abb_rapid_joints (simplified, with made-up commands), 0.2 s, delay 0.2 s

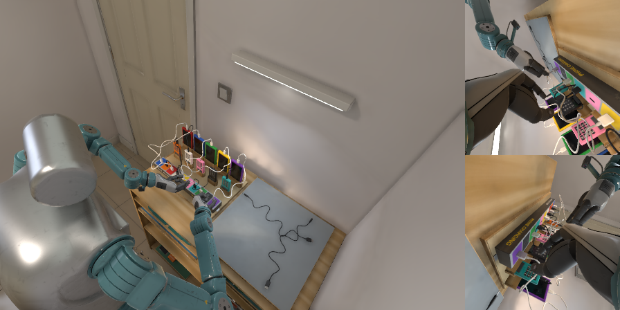R joints 29 43 -51 117 16 -31 -42, 509 -111 905, 88 -1 -47, 1 100 0, 15, tips 15 26 124, 15 68 126, 6 44 74. L joints 69 39 -103 123 -27 -48 14, 483 32 947, 95 -3 -30, 3 100 1, 16, tips 15 -25 124, 15 -68 126, 7 -43 74. Torso joints 319. Base. Camera 26 -521 1843, 58 39 -71, 63 -77 9
T_ROB_R: MoveAbsJ [29.3,43.5,-51.3,117.4,15.9,-30.6,-41.5], v10, fine, tool0;
T_ROB_R: g_MoveTo 15.1;
T_ROB_R: Set_thumb [15.0,25.7,124.4];
T_ROB_R: Set_index [15.2,67.8,125.7];
T_ROB_R: Set_middle [6.1,43.7,74.3];
T_ROB_L: MoveAbsJ [68.9,39.5,-102.5,123.0,-26.6,-48.4,13.8], v10, fine, tool0;
T_ROB_L: g_MoveTo 15.6;
T_ROB_L: Set_thumb [15.3,-25.4,124.2];
T_ROB_L: Set_index [15.3,-68.4,125.6];
T_ROB_L: Set_middle [6.7,-43.4,74.0];
Set_torso [318.6];
Set_base [0.0,0.0,0.0];

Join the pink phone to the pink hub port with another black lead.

T_ROB_R: MoveAbsJ [33.7,51.3,-48.7,128.1,27.0,-41.2,-37.2], v300, fine, tool0;
T_ROB_R: Set_thumb [15.1,25.6,124.4];
T_ROB_R: Set_index [15.1,68.1,125.7];
T_ROB_R: Set_middle [6.3,43.6,74.1];
T_ROB_L: MoveAbsJ [78.8,38.7,-104.0,133.8,-6.5,-52.9,9.6], v300, fine, tool0;
T_ROB_L: g_MoveTo 16.4;
T_ROB_L: Set_thumb [15.5,-25.2,124.2];
T_ROB_L: Set_index [15.3,-68.7,125.6];
T_ROB_L: Set_middle [6.6,-43.4,73.3];
Set_torso [319.4];
